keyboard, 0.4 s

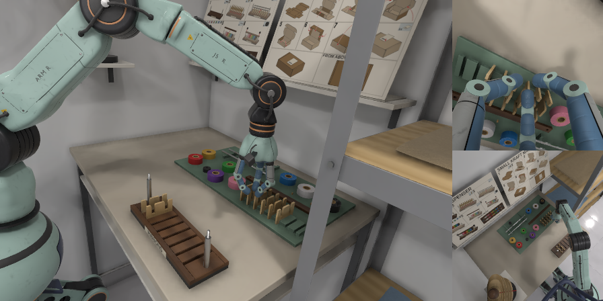R 99 349 616, 0 100 -1, -64 1 77, 15, tips 0 -16 147, 13 8 146, -14 8 147. Base. Camera 450, 3 37 93, 100 -8 0

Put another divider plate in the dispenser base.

> d77 f23 w6
